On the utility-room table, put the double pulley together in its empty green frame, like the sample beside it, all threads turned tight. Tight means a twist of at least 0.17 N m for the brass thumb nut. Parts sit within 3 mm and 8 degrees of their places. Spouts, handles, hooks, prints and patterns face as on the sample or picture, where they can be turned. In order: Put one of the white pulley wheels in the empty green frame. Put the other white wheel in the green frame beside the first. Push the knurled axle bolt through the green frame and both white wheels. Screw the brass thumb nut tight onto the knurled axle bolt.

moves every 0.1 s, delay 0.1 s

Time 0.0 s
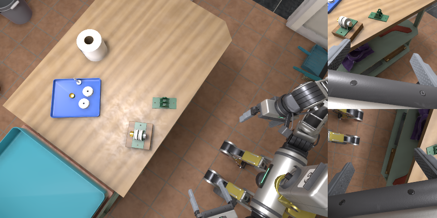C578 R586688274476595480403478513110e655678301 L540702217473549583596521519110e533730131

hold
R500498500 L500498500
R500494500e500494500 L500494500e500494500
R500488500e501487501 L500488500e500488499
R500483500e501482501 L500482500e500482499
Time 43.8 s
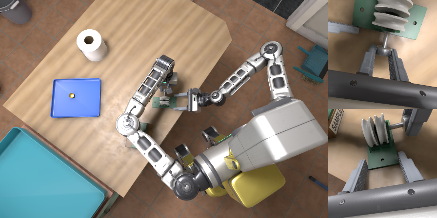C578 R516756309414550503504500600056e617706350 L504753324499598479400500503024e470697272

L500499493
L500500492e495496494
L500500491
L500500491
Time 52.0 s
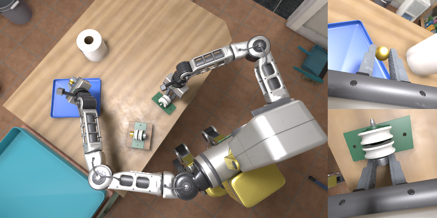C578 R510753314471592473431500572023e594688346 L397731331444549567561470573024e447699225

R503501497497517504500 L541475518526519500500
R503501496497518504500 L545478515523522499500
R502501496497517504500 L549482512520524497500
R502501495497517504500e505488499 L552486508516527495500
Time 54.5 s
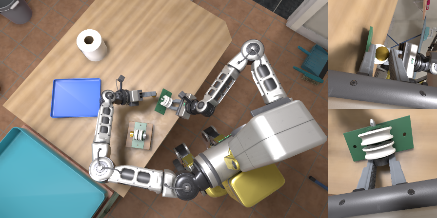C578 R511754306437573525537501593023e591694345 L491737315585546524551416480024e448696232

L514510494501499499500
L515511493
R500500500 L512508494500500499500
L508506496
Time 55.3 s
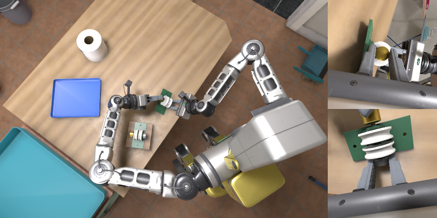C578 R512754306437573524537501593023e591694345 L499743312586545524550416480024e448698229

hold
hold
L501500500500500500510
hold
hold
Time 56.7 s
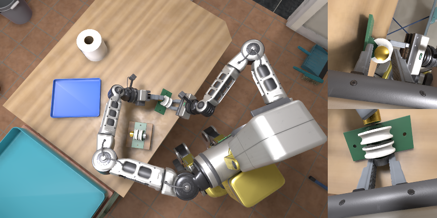C578 R511754306437574524537501593023e591694345 L500743311586551501550416480034e450697241

L500500499493511502500
L500500499494511502500e510496523
L500500499494510503500
L500500500494509503500
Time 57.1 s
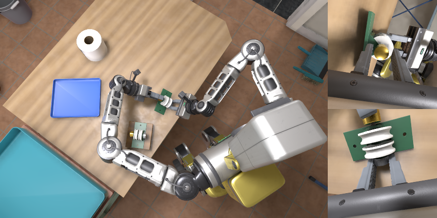C578 R511754306437574524537501593023e591694345 L500743311583553482550416480034e454695251

L500501500493505503500
L500500500490497504500
L500499500481488507500
L500500499470479511500
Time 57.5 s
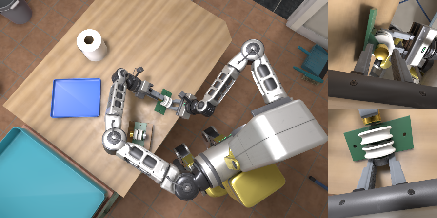C578 R511754306437573524537501593023e591694345 L500743311579554471553416487034e458694257

L500501500462474514500
L500500500460473514500e505486505
L500500500460473514500
L500499500460473515500
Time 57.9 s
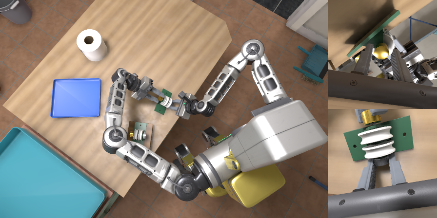C578 R511754306437573525537501593023e591694345 L500743311579554470561437549034e459690259

L500499500460472515500e501495501
L500500500460472515500e499500499
L500501500460473515500e499503499
L500500500460473515500
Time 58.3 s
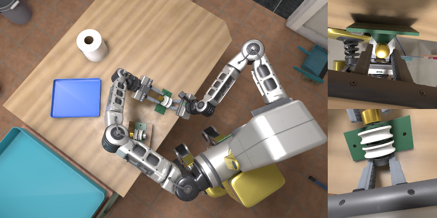C578 R512754306437574524537501593023e591694345 L500743311579554471538494592034e460687260

L500500500460473515500e501498500
L500500500460473514500e499503498
L500501500460472514500
L500500500460472515500e500499501
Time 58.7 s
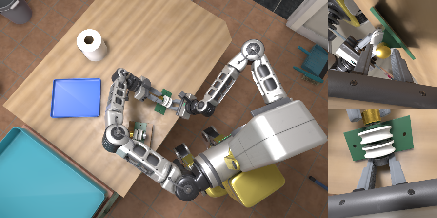C578 R512754306437574524537501593023e591694345 L500743311579554470494554584034e460687260

L501499500460473515500
L500500500460473514500
L500500500463474514500
L499500500467478512500
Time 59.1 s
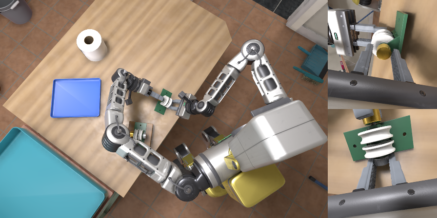C578 R511754306437574524537501593023e591694345 L500743311579554470453584528034e461685261

L500500500477485508500
L500500500490493504500
hold
hold
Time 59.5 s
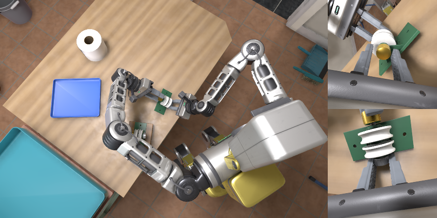C578 R511754306437574524537501593023e591694345 L500743311579554471440579487034e462682262

hold
L500500500506504497466
L500500500514510494500
L500500500526518491500
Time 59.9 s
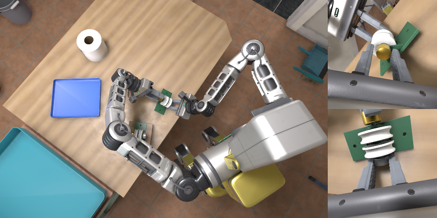C578 R512754306437573525537501593024e591694345 L499743311579554471442582494024e462683262

L501499500537525487500
L501500500542528485500
L500500500542529484500
L500500500542529485500
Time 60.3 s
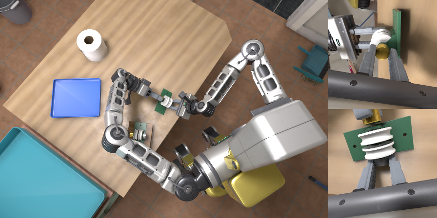C578 R511754306436573525537501593023e591694345 L500743311579554471469576557024e460687260

L500500500542528485500
L500500500543528485500
L500500500543529485500
L500500501543528485500
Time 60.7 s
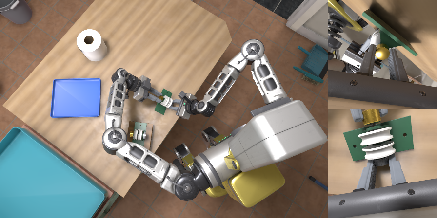C578 R511754306436573525536500593023e591694345 L500743311579554470518527595024e458693258

L500500501543528484500
L501500500543528484500
L501500500543528484500
L501500500542528484500
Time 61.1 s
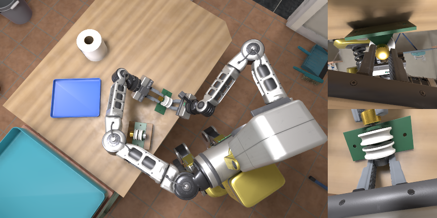C578 R511754306437573524536500593023e591694345 L500743311578554470556460573024e457699256

L500500500542528484500e499509496
L500500500542528484500
L500500500543528484500
L500500500543528484500
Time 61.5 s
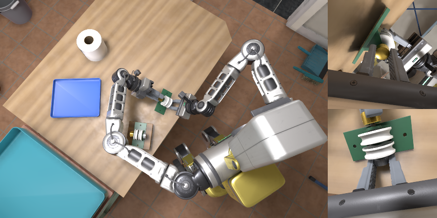C578 R511754306437573524536500593023e591694345 L500743311578554470558419506024e457704256

L500500500542528484500
L500500500542529484500
L500500500542529485500
L500500500542528485500
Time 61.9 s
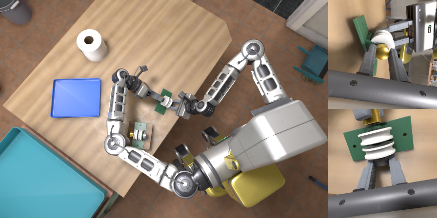C578 R511754306437573524536500593023e591694345 L500743311579554470524428435024e457709255

L500501500543528484500e501508500
L500501500543528484500
L500501501543528485500
L500501501543528485500
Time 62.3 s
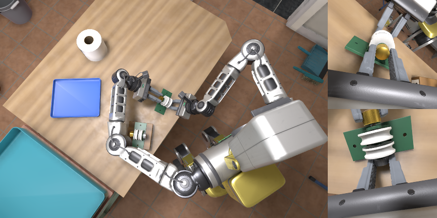C578 R511754306437573524536500593023e591694345 L500743310579553470476482405024e458713255

L501500501543528485500
L501500501543528485500
L501500501542527484500
L500500501537524486500
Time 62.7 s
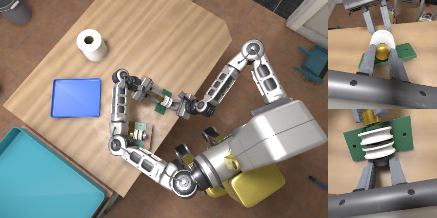C578 R512754306437573525537500593023e591694345 L500743310578554470442547433024e460717255

L500500501530520489500
L501500500518512493500
hold
hold
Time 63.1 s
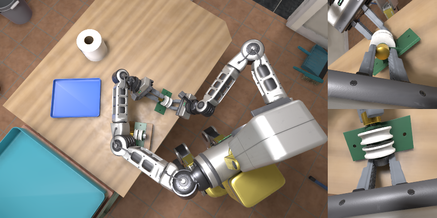C578 R512754306437574525537501593023e591694345 L500744310579554470439573471024e461720255

hold
L501500501494495502511
L500500501486490505500
L500500500474481510500e495491497
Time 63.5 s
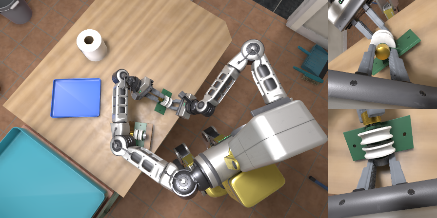C578 R512754306437574524537501593023e591694345 L500744311579554470438570463035e461720255

L500499500463474514500
L500499500459472515500
L500500500458471515500
L500500499458471515500
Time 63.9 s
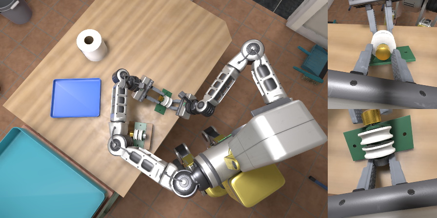C578 R511754306437574524537501593023e591694345 L500743311579554470452523415035e459716255

L500500500458471515500
L500500500458471515500
L500500500458471516500
L500500500458471516500
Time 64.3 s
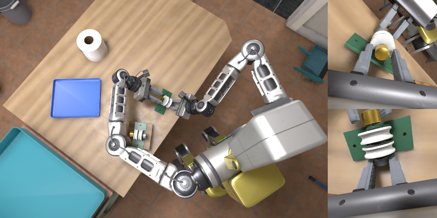C578 R511754306437574524537501593023e591694345 L500743311579554471495457410035e458713255

L500500500458471515500e498488501
L499500500458471515500
L499500500458471516500
L500500500458471516500
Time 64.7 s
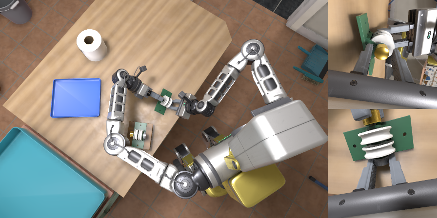C578 R511754306437574524537501593023e591694345 L500743311579554471541418461035e457708255

L501500500458471515500
L500500500458471515500
L500500500458471515500
L500500500457471515500e500487502
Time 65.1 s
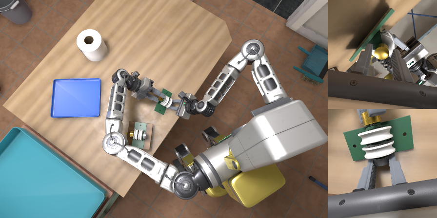C578 R511754306437574524537501593023e591694345 L500743311579554471561430536035e457704255

Re499498499 L500500500457472515500
L500499500458472516500
L500499500458471516500
L501501499458471516500
